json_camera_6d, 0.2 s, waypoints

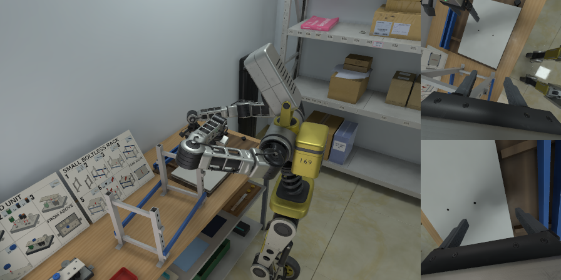R -80 53 1806, 9 86 50, -80 -24 56, 104. L 12 51 1452, -10 59 80, 88 43 -21, 60. Base. Camera 1943, -3 -83 -55
{"right": {"position": [-0.080, 0.053, 1.806], "rotation": [-0.598, 0.445, -0.667, -0.796, -0.236, 0.557], "gripper": 0.104}, "left": {"position": [0.012, 0.051, 1.452], "rotation": [0.466, -0.687, 0.557, 0.879, 0.430, -0.206], "gripper": 0.060}, "base": [0.000, 0.000, 0.000]}

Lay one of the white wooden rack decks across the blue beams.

{"right": {"position": [-0.084, 0.063, 1.812], "rotation": [-0.562, 0.473, -0.678, -0.820, -0.211, 0.532], "gripper": 0.104}, "left": {"position": [0.023, 0.072, 1.501], "rotation": [0.492, -0.646, 0.584, 0.865, 0.436, -0.246], "gripper": 0.060}, "base": [0.000, 0.000, 0.000]}
